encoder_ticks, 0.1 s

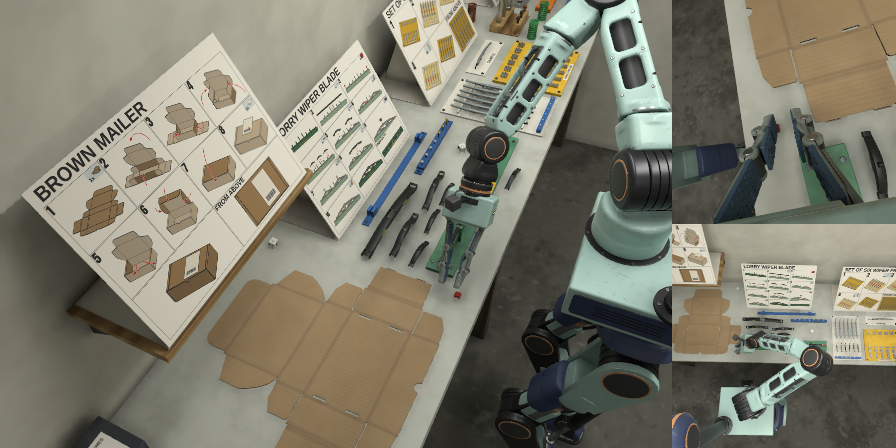R joints 65 57 65 142 -50 22 -51, 322 126 904, 0 56 -83, 100 -1 -1, 21. Torso joints 400. Base. Camera 122 910 1926, 35 -58 -73, -89 -45 -7
2787,2698,2793,3661,1477,2295,1463,21,400,0,0,2048

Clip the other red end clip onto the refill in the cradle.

2605,2527,2745,3663,1472,2283,1632,21,401,0,0,2048
